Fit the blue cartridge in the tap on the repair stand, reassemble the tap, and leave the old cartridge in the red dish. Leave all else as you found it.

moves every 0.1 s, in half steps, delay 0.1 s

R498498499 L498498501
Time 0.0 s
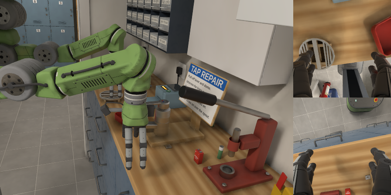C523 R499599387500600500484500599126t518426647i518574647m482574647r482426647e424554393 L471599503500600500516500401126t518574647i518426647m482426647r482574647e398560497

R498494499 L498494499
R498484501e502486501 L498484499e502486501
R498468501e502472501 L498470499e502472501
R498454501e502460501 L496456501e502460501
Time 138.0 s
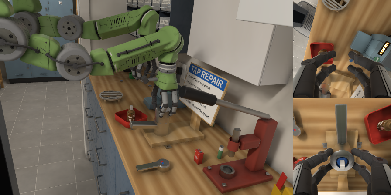C523 R524592437501600500466500594042t520471646i518530646m482529646r482471646e452544411 L504578490500600500574500567027t518521647i518479647m482478647r482522647e428530490

Rt500499499i500501499m500501499r500499499
Rt499496500i500504500m500505500r500496500
Rt499494501i500505501m500506501r500494501
Rt499494501i500505501r500495501
Rt499497501i500502501
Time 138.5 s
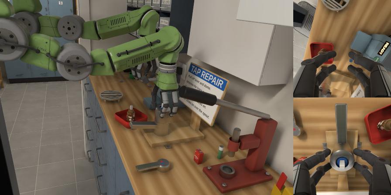C523 R524592437501600500466500594051t519466646i518534646m482534646r482466646e452544411 L505579490500600500574500567027t518521647i518479647m482478647r482522647e428530490

R496494499m500501500
R496476499
R498458499
R498438499
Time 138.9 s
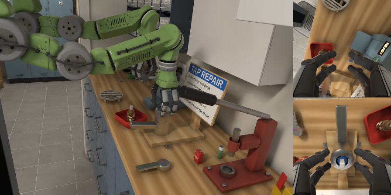C523 R524589437501600500466500594054t519465646i518535647m482535647r482465647e452544411 L505579490500600500574500567027t518521647i518479647m482478647r482522647e428530490

R497428497m500499500
R496430491
R498444479
R498468458e499468483
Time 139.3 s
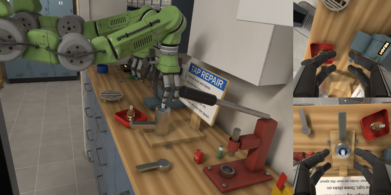C523 R524575435501600500466500594054t518465646i518535647m482535647r482465647e454536410 L505579490500600500574500567027t518521647i518479647m482478647r482522647e428530490

R497488437499498502500
R496504420
R496514412
R495534409
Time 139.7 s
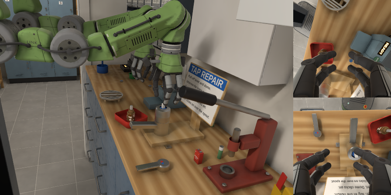C523 R524575420500600501465500594054t518465646i518535647m482535647r482465647e451534403 L505579490500600500574500567027t518521647i518479647m482478647r482522647e428530490

R494552413
R496566420
R497572424
R496578432
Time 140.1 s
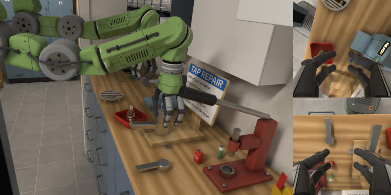C523 R523587403500600501465499594054t518465646i518535647m482535647r482465647e448542396 L505578490500600500574500567027t518521647i518479647m482478647r482522647e428530490

R496578441
R496572455
R496562470
R496550484
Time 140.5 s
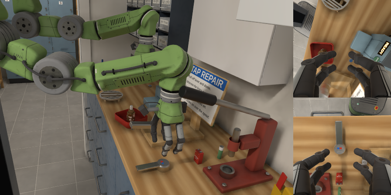C523 R523603393500600500465499594054t518465646i518535647m482535647r482465647e446549392 L505578490500600500574500567027t518521647i518479647m482478647r482522647e428530490

R497536495
R498516499
hold
hold
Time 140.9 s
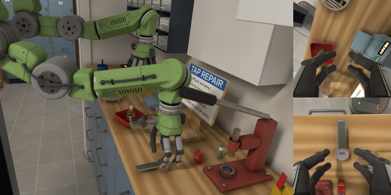C523 R523608392500600500465500594054t518465646i518535647m482535647r482465647e446551392 L505579490500600500574500567027t518521647i518479647m482478647r482522647e428530490

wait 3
R498500501
hold
hold
R498500501i500499500r500501500
R498518501t500505500i500495500m500495500r500505500
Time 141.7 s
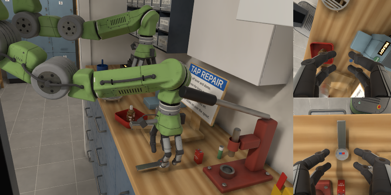C523 R523608392500600500465500594054t518465646i518535647m482535647r482465647e446551392 L505579490500600500574500567027t518521647i518479647m482478647r482522647e428530490

R499534502
R499538502t500505500i500495500m500495500r500505500
R498530501t500505499i500492498m500492498r500508498
R496518501t500515496i500478494m500478494r500522494
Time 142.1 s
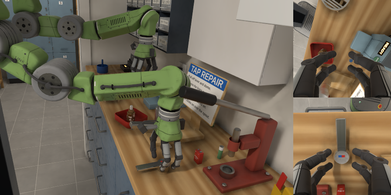C523 R523615392500600500465500594044t518470647i518530647m482530647r482470647e446553392 L505579490500600500574500567027t518521647i518479647m482478647r482522647e428530490

Rt500500501i500501500m500501500r500500501
Rt500496501i500507502m500507502
Rt500493502i500511503m500511503r500490503
Rt500501500i500500501m500500501r500501500
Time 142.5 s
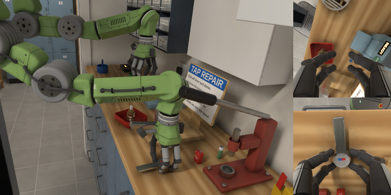C523 R523616392500600500465500594039t518472646i518527646m482527646r482474647e445553392 L505578490500600500574500567027t518521647i518479647m482478647r482522647e428530490

Rt500509500i500491500m500491500r500506500
Rt500512500i500488500m500488500
Rt500505500i500494500m500494500r500506500
Rt500499500m500499500r500506500
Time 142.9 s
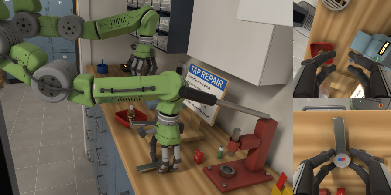C523 R523616392500600500465500594025t519480647i518521647m482521647r482477647e445553392 L505579490500600500574500567027t518521647i518479647m482478647r482522647e428530490

Rt500513495i500482493m500482493r500517494
Rt500528488i500463481m500464481r500534482
Rt500528486i500463479m500463479r500535480
Rt499524488i500466481m500467482r500532483
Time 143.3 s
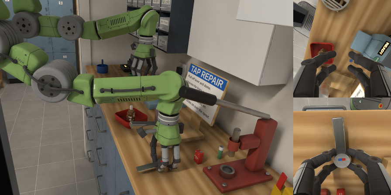C523 R523616392500600500465500594020t519483646i518518646m482517646r482482646e445553392 L505579490500600500574500567027t518521647i518479647m482478647r482522647e428530490

R498486501t499521490i500469484m500470485r500528486
R498472501t499520491m500471486r500527487
R498452506t499519491i500470485m500472486r500526488
R498434514500502500500t499521491i500468484m500470485r500528487
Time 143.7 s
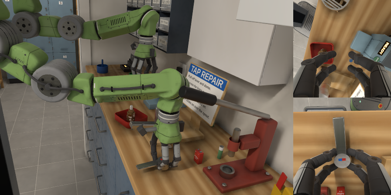C523 R523613392500600500465500594019t519483646i518518646m482517646r482482646e445552392 L505579490500600500574500567027t518521647i518479647m482478647r482522647e428530490

R500418529t499523489i500465481m500467483r500531484
R499410546500502500500t499526487i500462478m500464480r500534481
R498410560i500461477m500463479r500535480
R497414568499502502500i500462478r500534481
